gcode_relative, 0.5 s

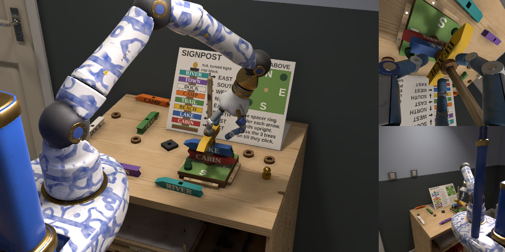R 470 -233 922, 0 42 -91, 0 91 42, 50, tips 0 -33 146, 29 16 147, -29 17 147. Base. Camera -708 -616 1666, 80 32 -51, 37 -93 -2

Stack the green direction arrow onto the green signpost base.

G91 G1 X-75.6 Y-12.4 Z26.8 A-2.4 B-1.5 C-0.1 S53.9
M100 (thumb) 0.0 -2.4 -0.2
M100 (index) 0.8 1.0 0.1
M100 (middle) -1.5 0.4 -0.3
